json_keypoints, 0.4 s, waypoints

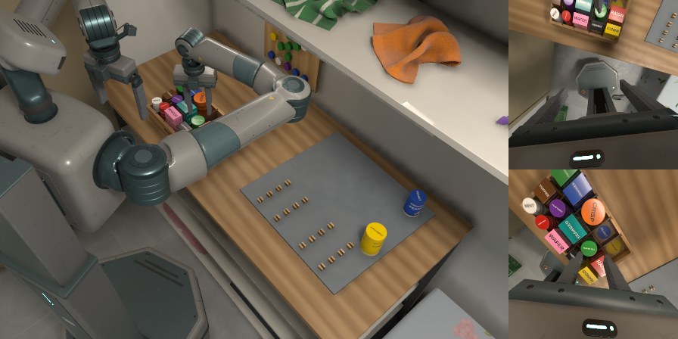R 519 -69 160, 0 0 -100, 38 -93 0, 51. L 284 12 339, 0 0 -100, 0 -100 0, 128. Base. Camera -333 -711 1177, 55 28 -79, 46 -89 0
{"right": {"points": [518.7, -68.1, 280.5, 505.6, -35.5, 160.3, 532.6, -101.6, 160.7]}, "left": {"points": [284.3, 12.0, 458.8, 284.1, -61.9, 338.8, 284.1, 86.1, 338.8]}, "base": [0.0, 0.0, 0.000]}

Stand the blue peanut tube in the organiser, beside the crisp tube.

{"right": {"points": [506.1, -176.4, 281.0, 489.2, -136.7, 160.9, 523.0, -216.7, 161.1]}, "left": {"points": [284.1, 10.6, 458.9, 283.9, -63.3, 338.8, 283.9, 84.7, 338.9]}, "base": [0.1, 0.0, 0.000]}
